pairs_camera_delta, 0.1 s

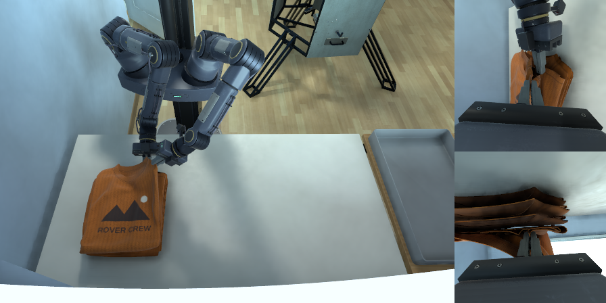R -331 85 1185, 2 98 -21, 100 -1 5, 2. L -274 41 1105, -76 38 52, 64 39 66, 3. Base. Camera 1132, 3 -54 -84

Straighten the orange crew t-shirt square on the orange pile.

R: position x=+0 y=+1 z=-1 rotation rx=+0.0 ry=+0.1 rz=-0.1 grip=+16 | L: position x=+0 y=+0 z=+0 rotation rx=+0.0 ry=-0.1 rz=+0.0 grip=-3
